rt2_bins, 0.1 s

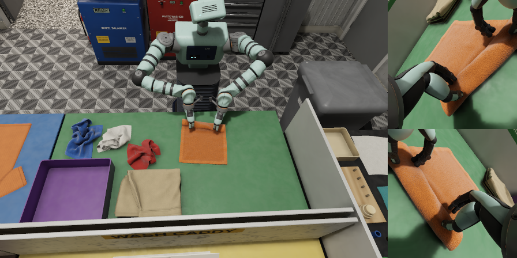R 550 -81 834, -15 2 -99, 99 4 -15, 28, tips 13 19 104, 18 60 105, 4 60 105. L 570 67 832, -16 2 -99, -95 27 16, 26, tips 13 -20 105, 18 -59 105, 3 -59 105. Base. Camera 1381 -171 1953, -58 8 -81, 6 100 5

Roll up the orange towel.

0 127 128 128 127 123 128 142 128 127 128 128 129 128 128 129 128 127 128 128 127 124 128 146 128 129 128 128 127 128 128 127 128 128 128 128
